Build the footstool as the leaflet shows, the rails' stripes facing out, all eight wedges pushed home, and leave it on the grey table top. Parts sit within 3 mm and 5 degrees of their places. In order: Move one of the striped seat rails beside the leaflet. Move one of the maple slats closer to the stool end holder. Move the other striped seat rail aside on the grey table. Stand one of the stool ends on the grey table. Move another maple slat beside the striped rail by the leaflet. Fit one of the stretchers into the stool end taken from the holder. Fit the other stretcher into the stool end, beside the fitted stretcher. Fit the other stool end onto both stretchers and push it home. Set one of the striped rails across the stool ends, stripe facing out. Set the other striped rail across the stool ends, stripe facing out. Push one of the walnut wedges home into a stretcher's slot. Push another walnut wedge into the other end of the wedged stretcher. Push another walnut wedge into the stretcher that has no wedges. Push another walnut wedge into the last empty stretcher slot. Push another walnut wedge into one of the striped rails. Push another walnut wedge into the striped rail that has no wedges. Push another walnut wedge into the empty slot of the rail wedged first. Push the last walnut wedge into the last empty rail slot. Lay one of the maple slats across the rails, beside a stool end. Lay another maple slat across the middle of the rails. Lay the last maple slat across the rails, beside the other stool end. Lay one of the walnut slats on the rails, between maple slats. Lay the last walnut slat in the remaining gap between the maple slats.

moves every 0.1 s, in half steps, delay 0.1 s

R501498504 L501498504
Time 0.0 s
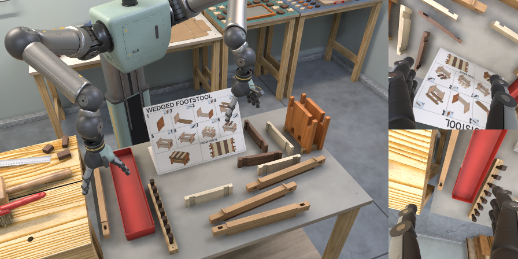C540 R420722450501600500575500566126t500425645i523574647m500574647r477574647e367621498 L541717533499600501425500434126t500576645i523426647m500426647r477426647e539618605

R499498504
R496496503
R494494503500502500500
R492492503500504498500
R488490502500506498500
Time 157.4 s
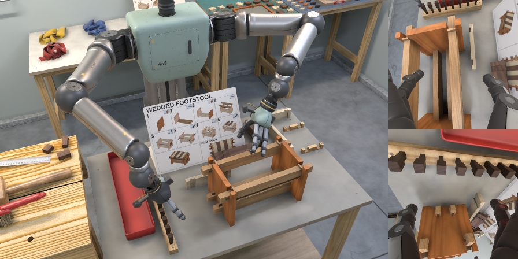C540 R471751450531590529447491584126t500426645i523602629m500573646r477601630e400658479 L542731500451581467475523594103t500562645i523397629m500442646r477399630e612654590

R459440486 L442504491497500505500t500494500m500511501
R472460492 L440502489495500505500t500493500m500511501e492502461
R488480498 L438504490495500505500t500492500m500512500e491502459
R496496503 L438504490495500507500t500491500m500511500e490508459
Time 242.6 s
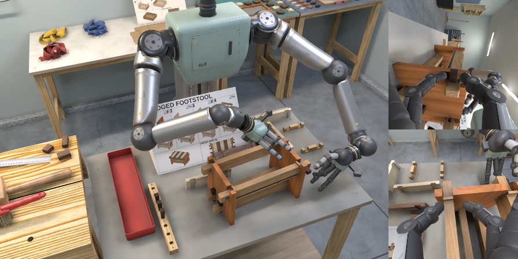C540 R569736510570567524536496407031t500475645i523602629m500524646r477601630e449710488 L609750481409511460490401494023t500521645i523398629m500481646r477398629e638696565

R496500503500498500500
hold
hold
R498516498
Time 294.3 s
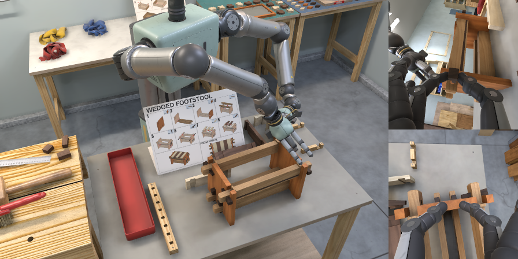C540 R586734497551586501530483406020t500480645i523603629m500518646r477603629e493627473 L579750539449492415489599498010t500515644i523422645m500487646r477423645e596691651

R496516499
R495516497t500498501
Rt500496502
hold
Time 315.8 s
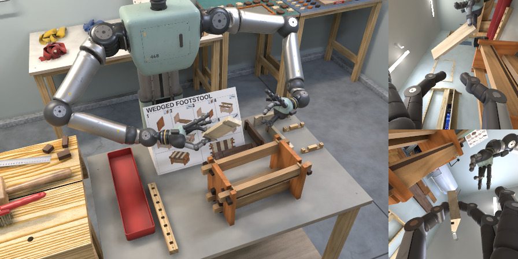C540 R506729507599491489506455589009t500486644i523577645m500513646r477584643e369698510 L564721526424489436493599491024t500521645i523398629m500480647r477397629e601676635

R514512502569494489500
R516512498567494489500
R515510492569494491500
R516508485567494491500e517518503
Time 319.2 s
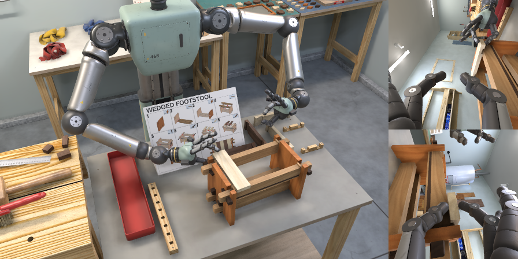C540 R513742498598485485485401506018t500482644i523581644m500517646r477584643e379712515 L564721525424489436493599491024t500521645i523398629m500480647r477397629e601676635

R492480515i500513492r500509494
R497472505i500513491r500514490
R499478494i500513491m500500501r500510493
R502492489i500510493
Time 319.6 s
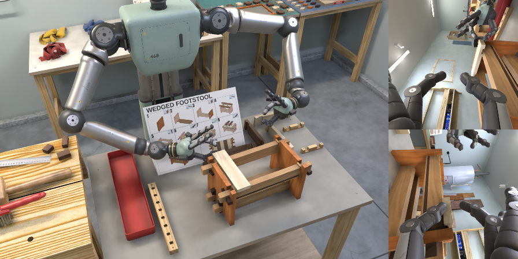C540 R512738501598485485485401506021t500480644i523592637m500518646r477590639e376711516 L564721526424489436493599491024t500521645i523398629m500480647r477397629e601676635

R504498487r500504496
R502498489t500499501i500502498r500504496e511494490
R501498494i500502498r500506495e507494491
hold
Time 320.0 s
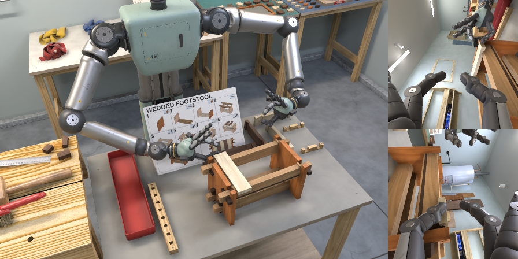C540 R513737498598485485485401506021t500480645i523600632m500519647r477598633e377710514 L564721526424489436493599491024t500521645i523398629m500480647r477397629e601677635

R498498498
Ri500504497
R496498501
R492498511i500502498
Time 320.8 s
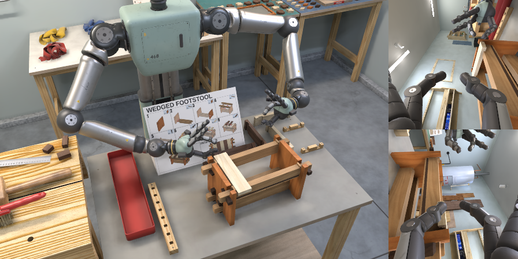C540 R511737504598485485485401506021t500479645i523603629m500519647r477603629e375710515 L564721525424489436493599491024t500521645i523398629m500480647r477397629e601677635

hold
hold
hold
R468494491502498510500
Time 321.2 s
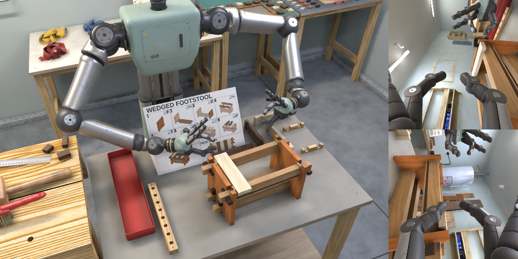C540 R510737506598485485485401506021t500479645i523603629m500519647r477603629e374711516 L564721525424489436493599491024t500521645i523398629m500480647r477397629e601677635

R434488478502496524500
R404482467504494540500e405386487
R391480463506492552500
R386478457508490562500
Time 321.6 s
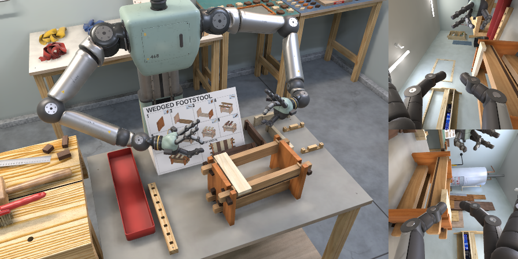C540 R492735500599512488512401503021t500479645i523603629m500519647r477603629e355689515 L564721525424489436493599491024t500521645i523398629m500480647r477397629e601676635

R386478457509488569500
R382476456508488574500
R384478458507488572500
R392478458508490564500e497430494
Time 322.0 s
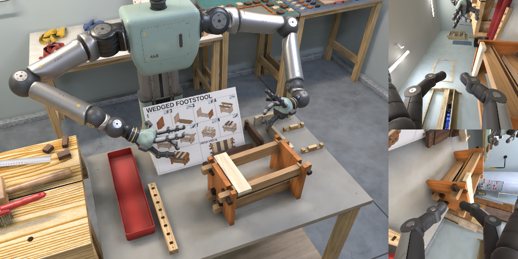C540 R470732492584554497554416500021t500479645i523603629m500518647r477602629e343670520 L564721526424489436493599491024t500521645i523398629m500480647r477397629e601677635

R400480459506492554500
R418484468504494540500
R438488477504496528500
R466492489
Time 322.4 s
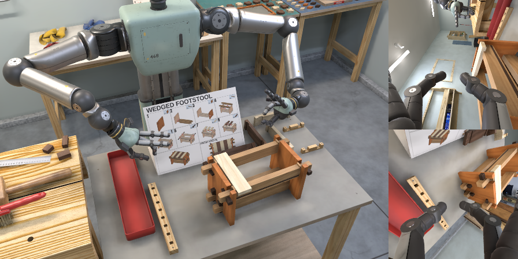C540 R449729485560580503580440500021t500479645i523603629m500518647r477602629e342658520 L564721525424489436493599491024t500521645i523398629m500480647r477397629e601677635

R489496498501500506500
hold
hold
hold
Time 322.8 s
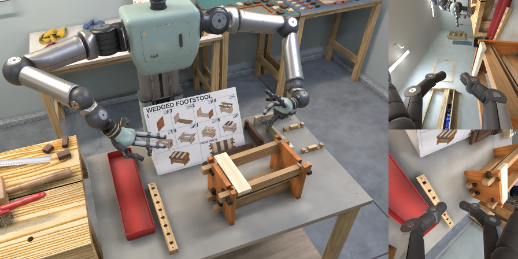C540 R447729484558581504581442499021t500479645i523603629m500518647r477602629e342657520 L564721526424489436493599491024t500521645i523398629m500480647r477397629e601676635

hold
hold
R500500502
hold
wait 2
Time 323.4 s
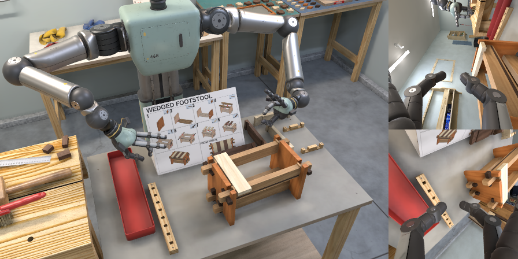C540 R448729484558581504582442499021t500479645i523603629m500518647r477602629e342658520 L564721525424489436493599491024t500521645i523398629m500480647r477397629e601676635

B499503500
B496511500
B492523501
B488535501
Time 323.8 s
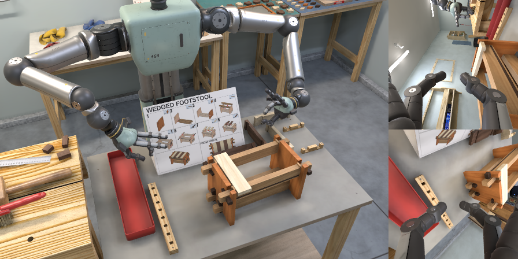C540 R449729485558581504581442499021t500479645i523603629m500518647r477602629e344658521 L565720527424489436493599491024t500521645i523398629m500480647r477397629e603676636

R510494511 B484545501
B481552501
B480556502
B479559502
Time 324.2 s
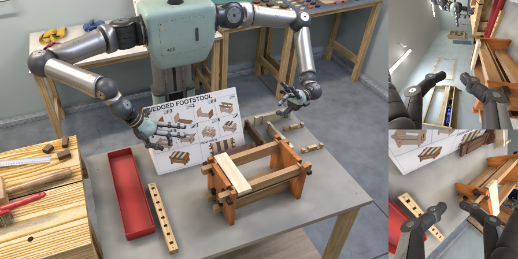C540 R468729500558581504582442500021t500479645i523603629m500518647r477602629e360657532 L584721542424489436493599491024t500521645i523398629m500480647r477397629e618676649

B479560502
B480557502
B481552502
B484545501
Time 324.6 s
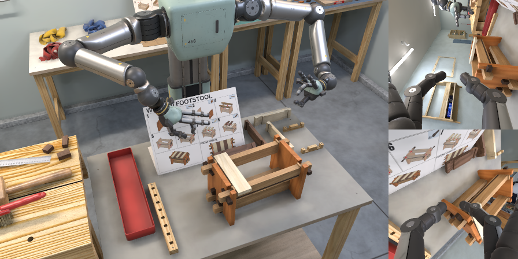C540 R490729516558582504582442500021t500479645i523603629m500518647r477602629e381658549 L605721559425489435493599491024t500521645i523398629m500480647r477397629e639676666

B487536501
B491524501
B496512500
hold
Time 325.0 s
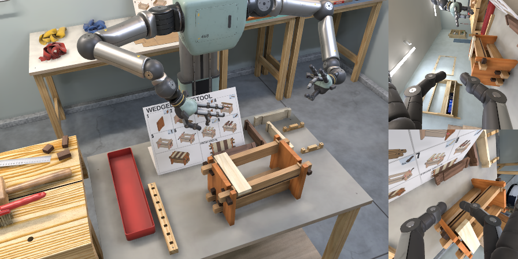C540 R502728526557582504582442501021t500479645i523603629m500518647r477602629e395658559 L618721569425488435493599491024t500521645i523398629m500480647r477397629e652676677

hold
hold
hold
hold
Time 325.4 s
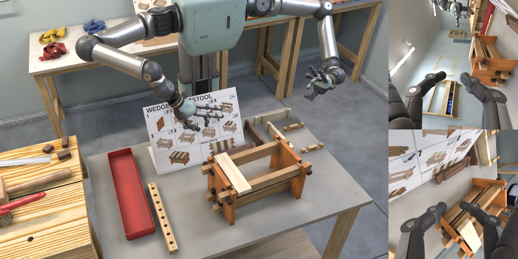C540 R501729525558581505581442500021t500479645i523603629m500518647r477602629e395658560 L616721568425489435493599491024t500521645i523398629m500480647r477397629e653677678

hold
hold
hold
hold
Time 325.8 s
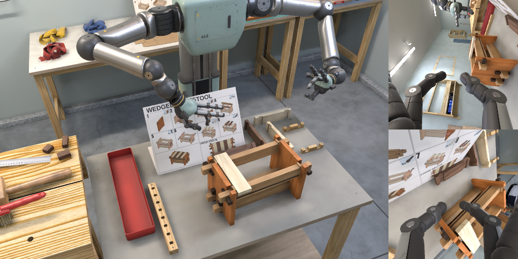C540 R502729526558582505582442500021t500479645i523603629m500518647r477602629e396658560 L617721568425489435493599491024t500521645i523398629m500480647r477397629e653676678

L499500504499500496500
L501516522493502483500t500502500m500499499
L507534541489506467500
L508544553484510452500m500499500
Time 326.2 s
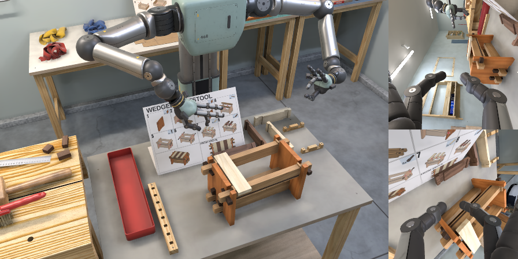C540 R501729526558581505582442500021t500479645i523603629m500518647r477602629e396658560 L617723571423493436501599488024t500522645i523398629m500480647r477397629e653675678

L507546556479516443500
L506544552477520441500
L505540548477524443500
L507540545477528441500
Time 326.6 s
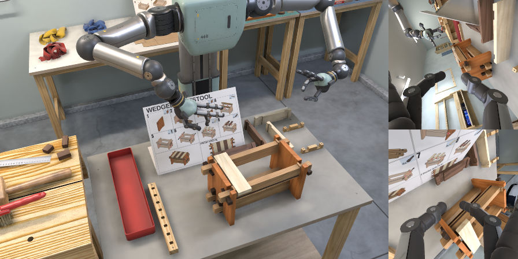C540 R501729526558581505582442500021t500479645i523603629m500518647r477602629e396658560 L619734582418516445537588470027t500523645i523398629m500479647r477397629e653667682

L507538543477530443500
L505536544475534445500
L503536544475538447500
L501538542478540449500
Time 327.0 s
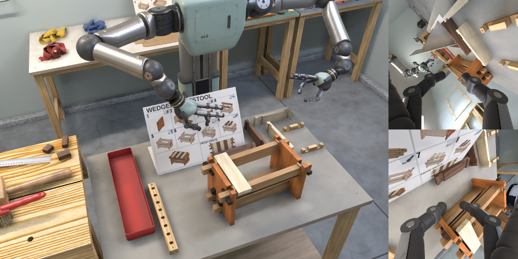C540 R501729526558581505582442500021t500479645i523603629m500518647r477602629e396658560 L621743592418540458558559444027t500523645i523398629m500479647r477397629e653663683

L501540542478544451500
L501544542479548455500
L501548542481550456500
L499554543482550460500
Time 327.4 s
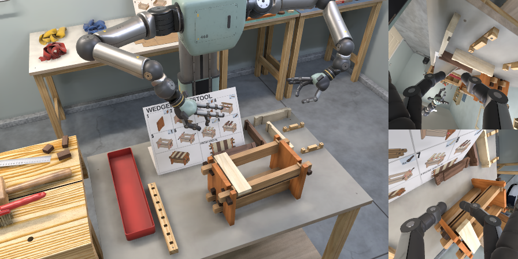C540 R501729526558581505582442500021t500479645i523603629m500518647r477602629e396658560 L622753601425562476550528418027t500523645i523398629m500479647r477397629e654664681

L492558540485546468500
L484556527490536477500
L482546513494520487500
L486528504497510492500
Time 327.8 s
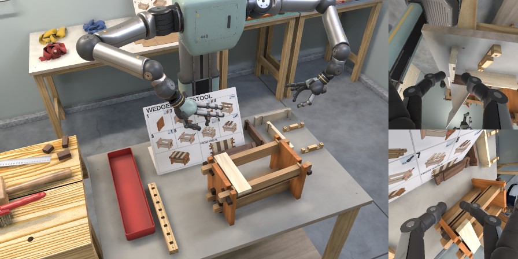C540 R501729526558581505582442500021t500479645i523603629m500518647r477602629e396658560 L620765608434575490527510404027t500523645i523398629m500479647r477397629e654668678

hold
hold
hold
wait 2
L500498502
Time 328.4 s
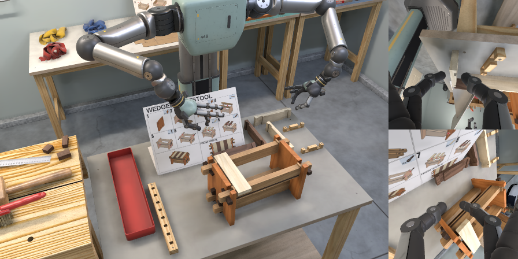C540 R501729526558581505582442500021t500479645i523603629m500518647r477602629e396658560 L620768609436576491525509404027t500523645i523398629m500479647r477397629e654670677

hold
hold
hold
L484516499502498500500t500499500m500503499
L471534496t500495499i500503503m500508498r500503503
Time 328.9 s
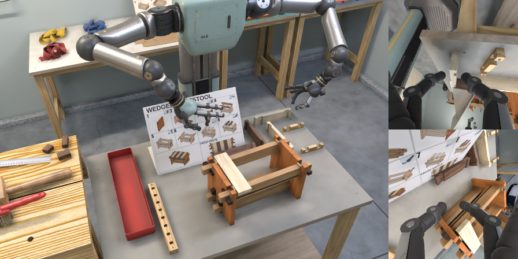C540 R501729526558581505582442500021t500479645i523603629m500518647r477602629e396658560 L620768609436576491525509404027t500523645i523398629m500479647r477397629e654670677

L469540497t500499500i500500501m500502500r500500501
L477538497m500498500
L484528501500500500500i500499499m500497501r500499499
L490514502t500499500m500501500
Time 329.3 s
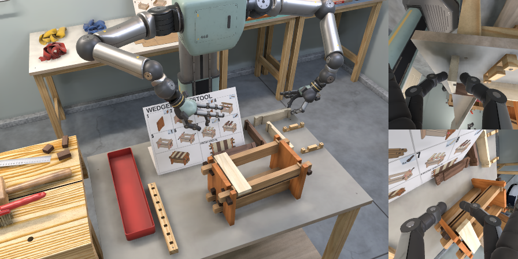C540 R501729526558581505582442500021t500479645i523603629m500518647r477602629e396658560 L614776608436576491526510404021t500521645i523398630m500482646r477398630e654675675

L494506501t500496500m500504500
L496504501
Lt500496500m500504500
Lt500496500m500504500
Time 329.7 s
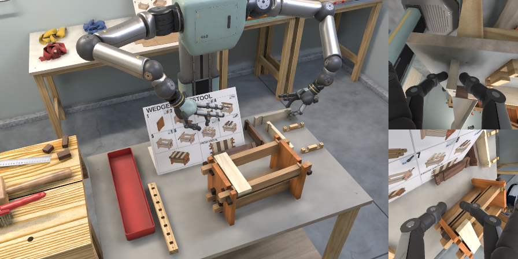C540 R501729526558581505582442500021t500479645i523603629m500518647r477602629e396658560 L613778608436576491525510404017t500519645i523399631m500484646r477399631e654677674

L498498502t500496500m500504500
Lt500499500m500501500
Lt500489495i500500499m500517492r500501500
Lt500478489i500503502m500533481r500503502
Lt500470483i500505504m500542470r500506504
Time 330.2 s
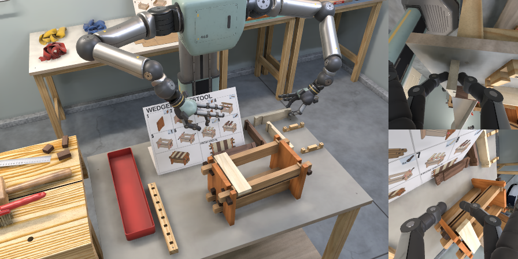C540 R501729526558581505582442500021t500479645i523603629m500518647r477602629e396658560 L613779608436576491526510404010t500515644i523402633m500487646r477402634e654677674

Lt500472483i500505504m500541471r500505504
Lt500471483i500504503m500541471r500504503
Lt500472484i500503502
Lr500502501
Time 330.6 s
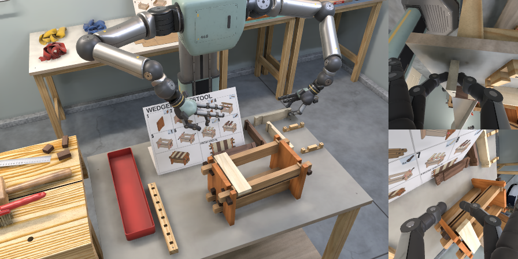C540 R501729526558581505582442500021t500479645i523603629m500518647r477602629e396658560 L613779608436576491525510404009t500514644i523409639m500487646r477410639e654677674

hold
L498494500502500498500
L491468495514500488500
L484442490527498478500i500498499
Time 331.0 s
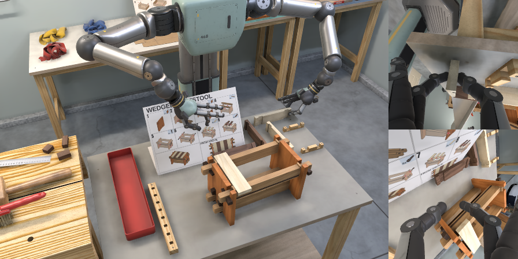C540 R501729526558581505582442500021t500479645i523603629m500518647r477602629e396658560 L613778608437577493526512404009t500514644i523413641m500487646r477415643e654677674

L481436483537496476500
L481442481541494479500
L482446478542492483500e502518411
L485458482537492488500e504488410
